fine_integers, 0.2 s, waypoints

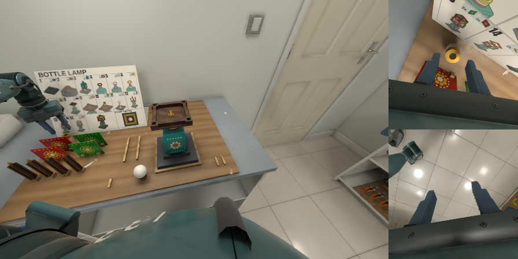R 379 -361 271, 0 1 -100, 88 -47 0, 63. L 399 682 88, 1 0 -100, 70 -72 1, 45. Base. Head 12 43. Camera 110 17 475, 72 15 -68, 21 -98 0
37867,-36080,27137,-26883,-16165,-105,6260,39882,68192,8812,29064,11807,63,4549,0,0,0,2088,7492

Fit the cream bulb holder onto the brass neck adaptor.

37865,-36075,27134,-26882,-16166,-103,6260,39788,68060,7060,29069,11795,47,4549,13,-21,-5,2082,7492
